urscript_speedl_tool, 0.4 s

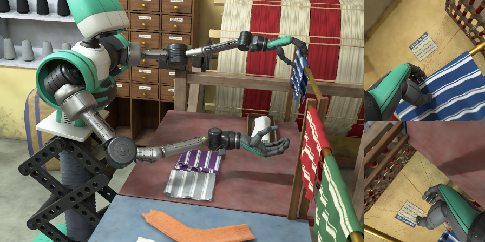R 344 538 1180, 76 -64 -14, 63 77 -12, 49, tips 15 15 124, 21 79 125, 4 79 125, -13 80 122, -28 81 109. L 468 356 1510, 73 67 -13, -66 74 12, 39, tips 15 -20 125, 21 -74 126, 4 -74 125, -12 -74 121, -28 -76 109. Base. Camera 1513, 1 39 92, 100 -3 0

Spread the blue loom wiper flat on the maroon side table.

speedl(in_tool([0.000, 0.000, 0.000, 0.00, 0.00, 0.00]), a=5) # right
rq_move(124) # right
set_thumb([0.000, 0.000, 0.000]) # right
set_index([0.000, 0.000, 0.000]) # right
set_middle([0.000, 0.000, 0.000]) # right
set_ring([0.000, 0.000, 0.000]) # right
set_little([0.000, 0.000, 0.000]) # right
speedl(in_tool([0.015, 0.006, 0.001, 0.00, 0.00, 0.00]), a=5) # left
rq_move(158) # left
set_thumb([0.000, 0.000, 0.000]) # left
set_index([0.000, 0.004, -0.001]) # left
set_middle([0.002, 0.004, 0.001]) # left
set_ring([0.000, 0.000, 0.000]) # left
set_little([0.000, 0.000, 0.000]) # left
set_base([0.000, 0.000, 0.000])
